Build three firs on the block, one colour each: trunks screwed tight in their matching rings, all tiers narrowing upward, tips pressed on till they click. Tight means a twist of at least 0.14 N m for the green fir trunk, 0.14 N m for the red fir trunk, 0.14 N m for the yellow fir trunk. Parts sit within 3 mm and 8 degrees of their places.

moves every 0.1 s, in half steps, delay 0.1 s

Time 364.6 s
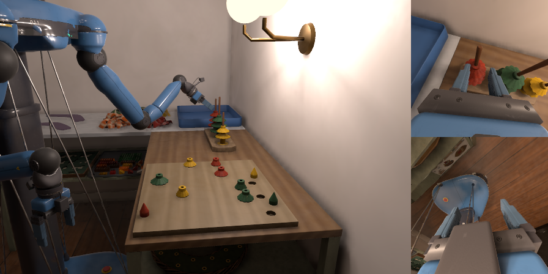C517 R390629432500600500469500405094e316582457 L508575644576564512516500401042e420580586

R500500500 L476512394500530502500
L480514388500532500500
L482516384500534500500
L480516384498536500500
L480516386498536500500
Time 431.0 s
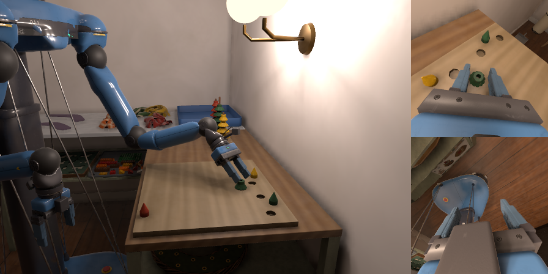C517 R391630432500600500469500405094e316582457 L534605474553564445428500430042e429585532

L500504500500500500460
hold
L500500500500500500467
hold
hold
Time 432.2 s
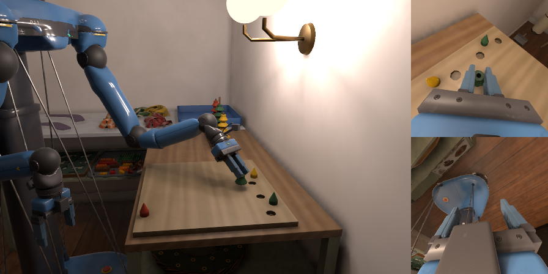C517 R391630432500600500469500405094e316582457 L534597475553564445429500430023e430584532

L500468500
L500484500
hold
hold
hold
L500496514500498498500
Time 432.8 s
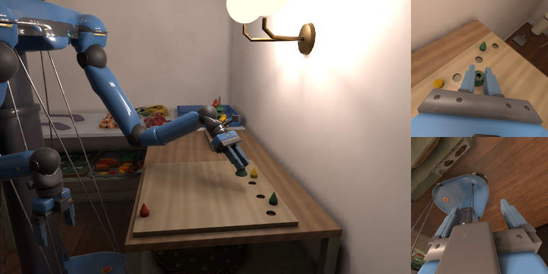C517 R391630432500600500469500405094e316582457 L534592474553564445428500430023e432583531

L498488530500494498500
L494478556500490500500
L494470578500488502500
L494466590500486500500
L492464596500484500500
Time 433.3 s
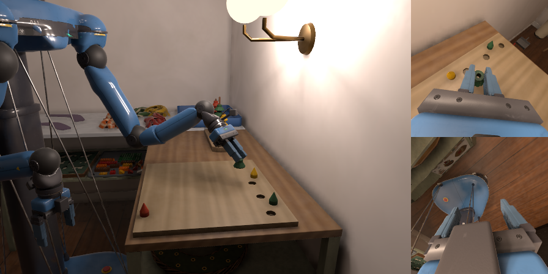C517 R391630432500600500469500405094e316582457 L533587489558564450434500425023e429585537

L492462600500484500500
L494462600500484500500
L494462598500484500500
L494462598500484502500
L492462600500484502500
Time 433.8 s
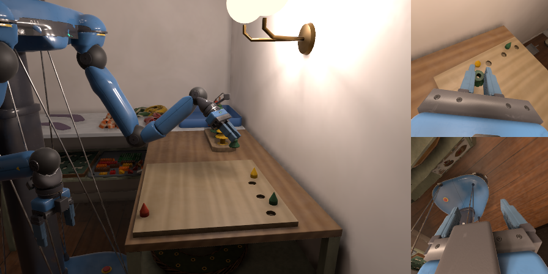C517 R391630432500600500469500405094e316582457 L530577516565564459446500416023e428586545

L492462598502484500500
L492464598502484500500
L494464600500484500500
L494462600500484500500
L492462598500484500500
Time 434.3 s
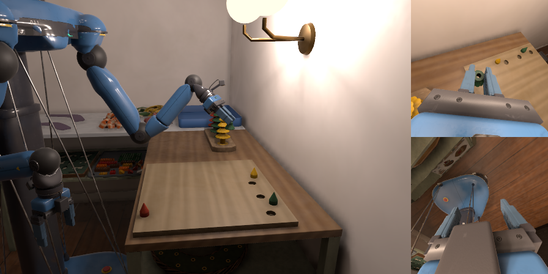C517 R391630432500600500469500405094e316582457 L528566543570564469460500408023e431584554

L492462598500484500500
L494462598500486500500
L492462598500484500500
L492462600502484500500
L492462600502484500500
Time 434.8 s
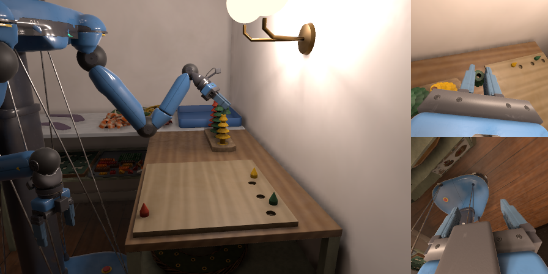C517 R391630432500600500469500405094e316582457 L526556571574564480474500403023e435579566

L492462600500484500500
L492464600500484500500
L492468600500484500500
L492472602500484500500
L492476602500484500500
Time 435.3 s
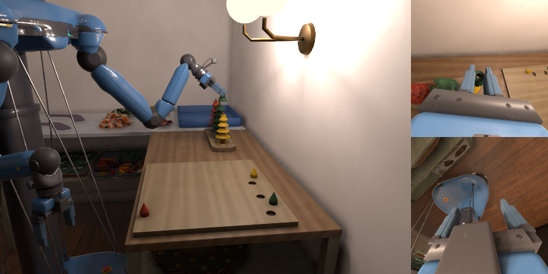C517 R391630432500600500469500405094e316582457 L524547599576564491488500401023e438572580

L492484598500484500500
L492492590502486500500
L494502564502490500500
L496510536500494500500
L498508516
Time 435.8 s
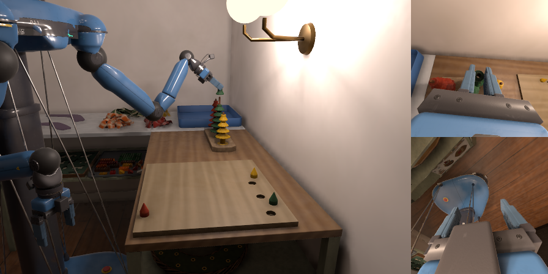C517 R390630432500600500469500405094e316582457 L522545621577564500500500400023e437568589

hold
hold
hold
L502506498
L502514498
L500522498
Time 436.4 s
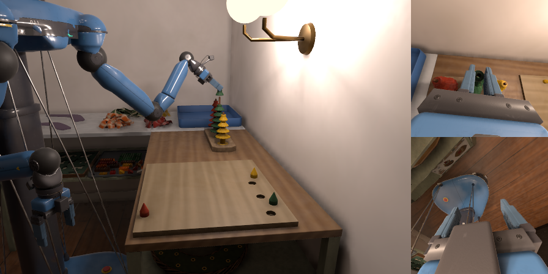C517 R391630432500600500469500405094e316582457 L522546622577564500500500400023e436569588

L500526498
L500534500
L500540500
L500534500
L500522500500498500519
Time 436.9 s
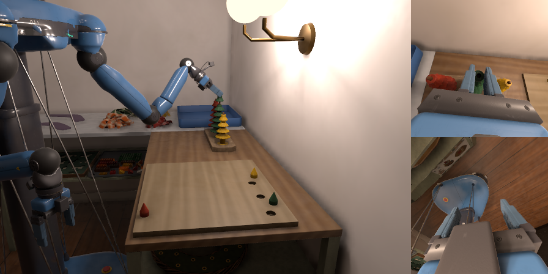C517 R391630432500600500469500405094e316582457 L522555622577564500500500400023e433574585

L500510498
L500502498
hold
hold
L500500500
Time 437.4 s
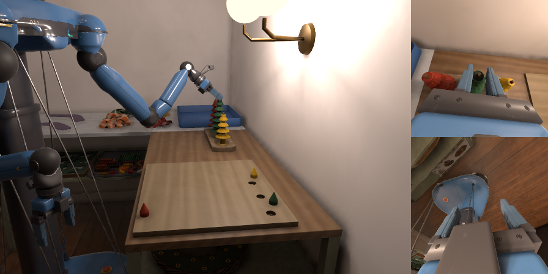C517 R391630432500600500469500405094e316582457 L522557622577564501501500400042e432574584

hold
hold
hold
L486492500
L470486498
L460482492500502500500
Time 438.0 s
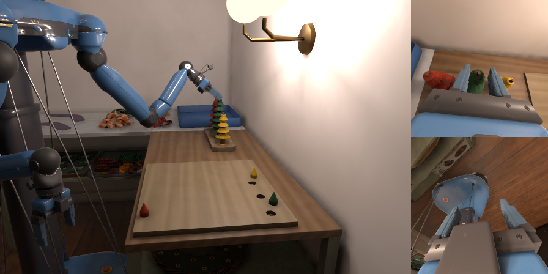C517 R391630432500600500469500405094e316582457 L519556622577564501501500400042e431575585

L458482482500504500500
L476494450500508500500
L498508418500512500500
L514522400500514500500
L522528394500516500500
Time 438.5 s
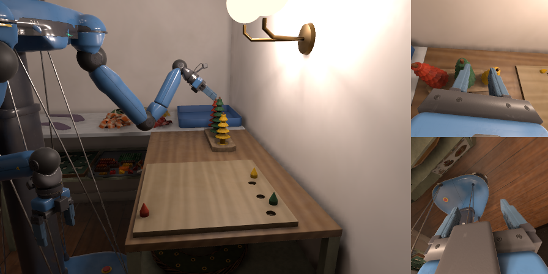C517 R390630432500600500469500405094e316582457 L515556606577564495493500400042e428580578

L526532394500516500500
L530534398500516500500
L532536398500516500500
L532536398500516500500
L534536400500516500500
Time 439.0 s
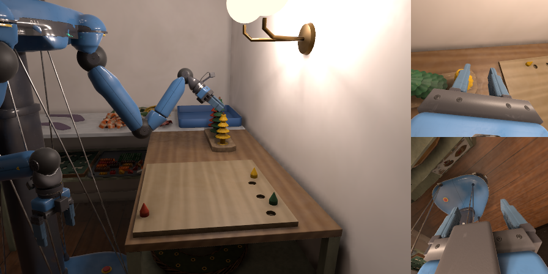C517 R391630432500600500469500405094e316582457 L523566577575564484478501402042e427585564

L534538400500516500500
L532536400500516500500
L532534400498516500500
L532536400498516500500
L532536400500516500500
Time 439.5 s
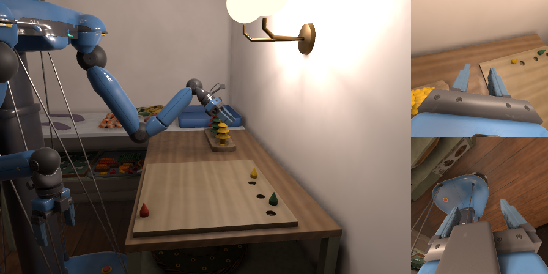C517 R391630432500600500469500405094e316582457 L532576549571564472464500407042e428586554

L532536398500516500500
L532536400500516500500
L532538402500516498500
L532538400500516498500
L532536400498516500500
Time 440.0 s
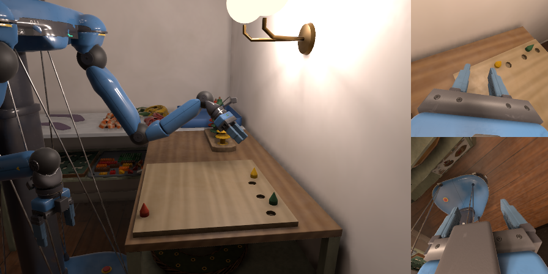C517 R391630432500600500469500405094e316582457 L542587521566564462450501414042e431585545

L532536402498516500500
L530540408500514500500
L526544420500512500500
L518540448500508498500
L510532476
